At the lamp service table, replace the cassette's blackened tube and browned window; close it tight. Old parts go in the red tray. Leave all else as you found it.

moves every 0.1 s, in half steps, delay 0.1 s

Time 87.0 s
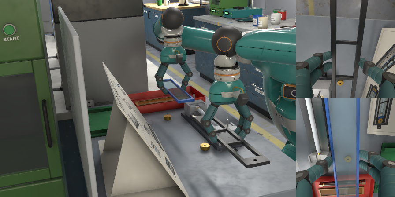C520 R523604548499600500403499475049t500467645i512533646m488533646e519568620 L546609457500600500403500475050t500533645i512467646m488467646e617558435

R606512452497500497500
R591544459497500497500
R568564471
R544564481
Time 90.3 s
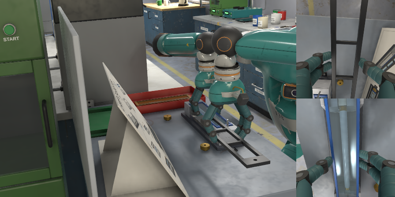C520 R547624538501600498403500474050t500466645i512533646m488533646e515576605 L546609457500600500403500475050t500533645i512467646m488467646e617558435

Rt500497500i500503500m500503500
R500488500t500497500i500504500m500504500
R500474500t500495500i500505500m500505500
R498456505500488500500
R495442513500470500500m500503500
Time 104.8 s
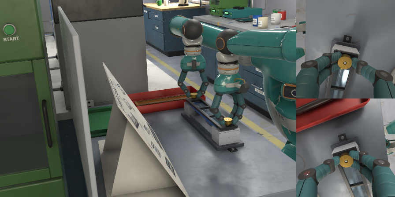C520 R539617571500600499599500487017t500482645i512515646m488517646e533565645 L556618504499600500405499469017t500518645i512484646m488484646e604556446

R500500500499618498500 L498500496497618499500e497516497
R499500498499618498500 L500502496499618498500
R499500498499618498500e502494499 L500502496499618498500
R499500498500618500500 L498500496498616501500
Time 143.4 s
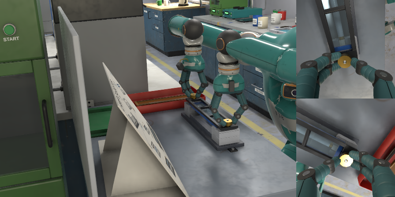C520 R539617570499600500432500573017t500482644i512515645m488517646e532564644 L557618505500600500600500501017t500517645i512484646m488484646e601570445

hold
R502498499500502500500
hold
hold
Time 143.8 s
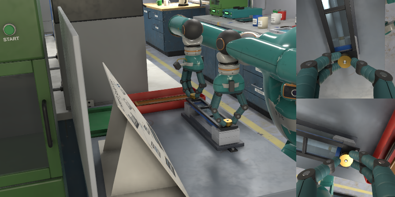C520 R539617570500600500443500582017t500482644i512515645m488517646e533564645 L557618505500600500600500501017t500517645i512484646m488484646e601570445

R502498499500498500500t500518492i500487495m500482493
R500498500500494500500t500506498i500495499m500494498
R500496500500476500500t500499500i500501500m500501500
R503496501500456500500t500498500i500502500m500502500
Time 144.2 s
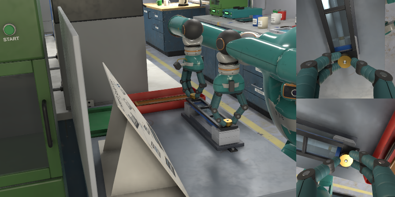C520 R539617570500600500440500580019t500481644i512515646m488518647e532564644 L557618505500600500600500501017t500517645i512484646m488484646e601570445

R503496501500438500500t500498500i500502500m500502500
R501496502500426500500i500501499e504494505
R500498500500420500500
R500500500501418502500t500501500
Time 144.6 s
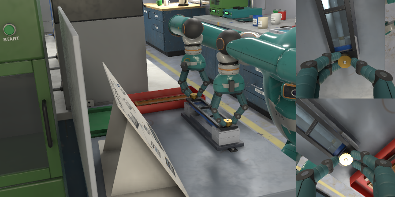C520 R539616570500600500410500544023t500478644i512518646m488520647e533564645 L557618505500600500600500501017t500517645i512484646m488484646e601570445

R501504502501418502500t500500501i500503501m500502500
R501504502500424500500t500500501i500503501
R500504500500452500500m500502500
R500500500500482500500
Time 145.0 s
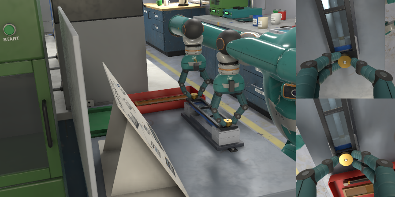C520 R539617571500600500401500489026t500478645i512520646m488521647e533564645 L557618505500600500600500501017t500517645i512484646m488484646e601570445

R500500500t500499500i500501500
Ri500501500
Rt500504500i500497500m500495500
Rt500505500i500496500
R502500499500502500500m500495500
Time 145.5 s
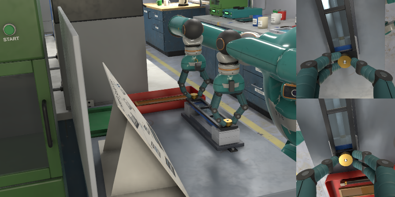C520 R539617570500600500401500486026t500478645i512521646m488521647e533565645 L557618505500600500600500501017t500517645i512484646m488484646e601570445

R502500499500504500500t500499500i500496501m500495500
R500500500500506500500t500506498i500497499m500495498
R500500500500514500500t500516493i500490496m500487495
R500500500500526500500t500526487i500483492m500481491
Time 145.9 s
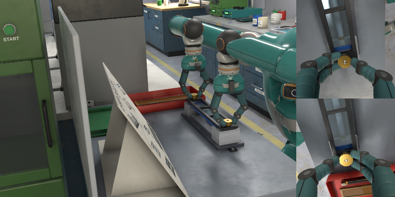C520 R539617570500600500401500489021t500480646i512517647m488518647e532565645 L557618505500600500600500501017t500517645i512484646m488484646e601570445

R500500500500540500500t500527486i500482492m500479491
R500500500500550500500
R500498500500554500500t500526487
R500498500500550500500
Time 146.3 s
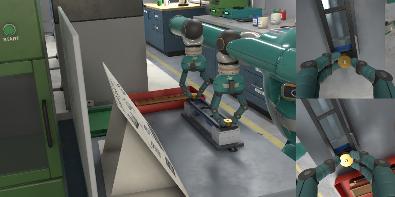C520 R539617570500600500401500515017t500482644i512515645m488516646e532565644 L557618504500600500600500501017t500517645i512484646m488484646e601570445

R500498500500532500500m500479491
hold
hold
hold
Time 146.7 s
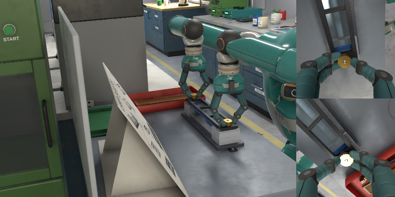C520 R539617570500600500408499539017t500482644i512515645m488516646e532565644 L557618505500600500600500501017t500517645i512484646m488484646e601570445

hold
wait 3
R500496500499520498500
R500496500499540498500
R500498500500552500500
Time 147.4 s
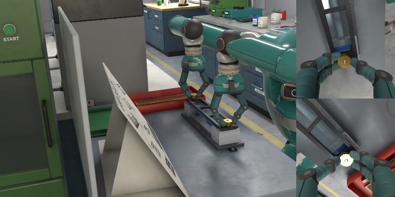C520 R539617570500600500412500547017t500482644i512515646m488517646e532565644 L557618505500600500600500501017t500517645i512484646m488484646e601570445

R500498500500554500500
R500496500498554501500
R500496500498550501500
R500498500500532500500
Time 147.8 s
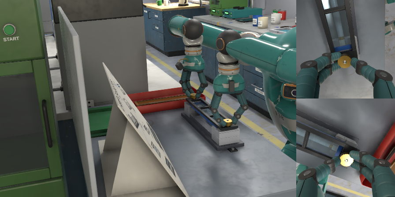C520 R539617570500600500436500577017t500482645i512515646m488516646e532564644 L557618505500600500600500501017t500517645i512484646m488484646e601570445

hold
hold
R500496500t500520492i500486495m500484494
R498496501500496500500t500507498i500495499m500494499
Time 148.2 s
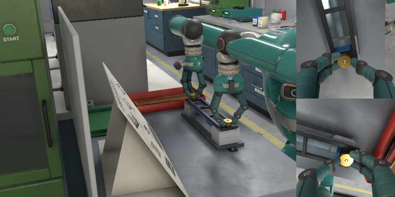C520 R539617570500600500444500583017t500482644i512515646m488516646e532564644 L557618505500600500600500501017t500517645i512484646m488484646e601570445

R498496501500478500500t500499500i500501500m500501500
R500494500500456500500t500498500i500502500m500502500
R500494500500434500500t500497499i500503499m500503499e503492503
R500496500500418500500
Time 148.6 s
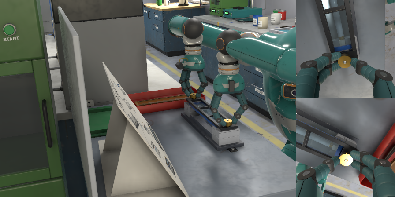C520 R539616570500600500427500568022t500479645i512518646m488519647e532565644 L557618505500600500600500501017t500517645i512484646m488484646e601570445

R501498502500412500500i500502500m500502500
R501502502500410500500m500501500
R501504502500410500500i500502501m500502501
R501506502500416500500t500499501i500502501m500502500
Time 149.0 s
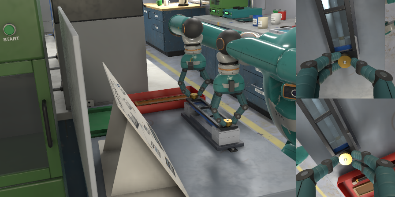C520 R539616570500600500400500510025t500478644i512520646m488520646e533564645 L557618505500600500600500501017t500517645i512484646m488484646e601570445

R500502500500446500500
R500500500i500502500
R500500500500496500500
Ri500501500
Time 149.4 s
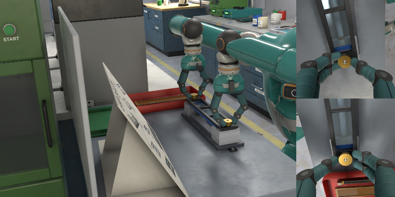C520 R539616570500600500402500478028t500477645i512521646m488522646e533564645 L557618505500600500600500501017t500517645i512484646m488484646e601570445

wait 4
R500502500
hold
hold
hold
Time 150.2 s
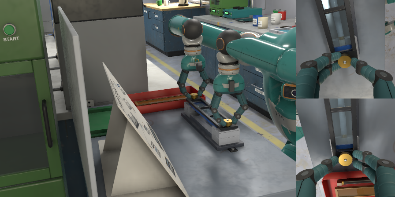C520 R539617571500600500403500478028t500477645i512522646m488522646e533564645 L557618505500600500600500501017t500517645i512484646m488484646e601570445

R502500499t500505500i500495500m500496500
R504498498498502501500
R504498498499504503500t500505500m500496500
Rt500499500i500495500m500496500
R500500500500502500500t500501500i500499500m500499500
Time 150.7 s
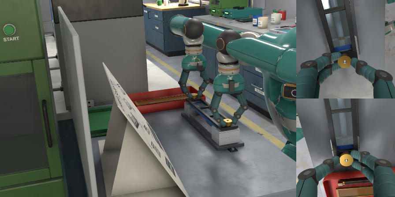C520 R539617570499600500402499479022t500480646i512518647m488519647e533564645 L557618505500600500600500501017t500517645i512484646m488484646e601570445

R500500500499504498500t500511496i500493498m500492498
R502500499499522498500t500522490i500487494m500485494
R500500500500542500500t500528486i500481491m500479491
R500500500500552500500t500524488i500483493m500481492
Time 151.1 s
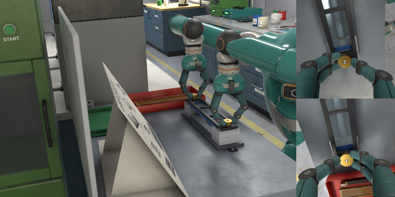C520 R540617570500600499400500490018t500482645i512516646m488518646e533564645 L557618505500600500600500501017t500517645i512484646m488484646e601570445

R500498500500556500500t500525488i500483493m500480492
R500498500500556500500t500526487i500482492m500479491
R500498500500550500500t500524489i500484493m500481492
R500498500500532500500t500518492i500488495m500485494
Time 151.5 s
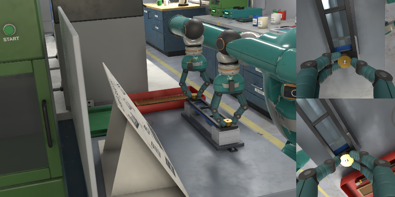C520 R539617570499600500405499530017t500483645i512515646m488518646e533564645 L557618505500600500600500501017t500517645i512484646m488484646e601570445

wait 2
Rt500521491i500485495m500483494
Rt500523489i500483493m500481492
Rt500526487i500481492m500479491
hold
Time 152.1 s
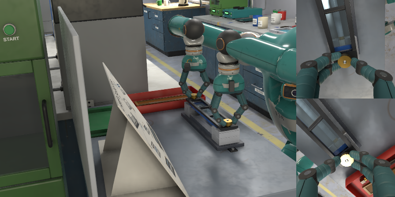C520 R539617570499600500408499539017t500483645i512516646m488518646e532564644 L557618505500600500600500501017t500517645i512484646m488484646e601570445

hold
hold
R500498500499508498500
R500498500499518498500
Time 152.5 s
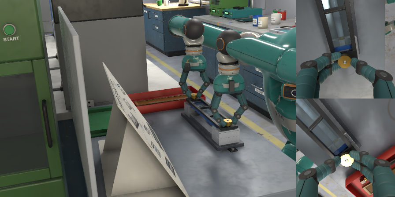C520 R539617570499600500408499539017t500483645i512516646m488518646e532564644 L557618505500600500600500501017t500517645i512484646m488484646e601570445

R500498500500532500500
R500498500500546500500
R499498498500552500500
R499498498499554498500
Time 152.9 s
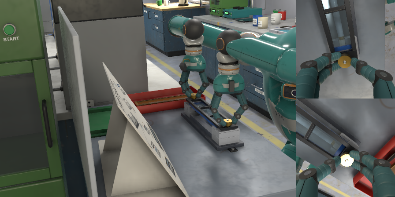C520 R539617570499600500422500562017t500483645i512516646m488518646e532564644 L557618505500600500600500501017t500517645i512484646m488484646e601570445

R500498500499554498500
R500498500500550500500
R502498499500532500500t500520491i500485494m500483493
Rt500517493i500487495m500484494
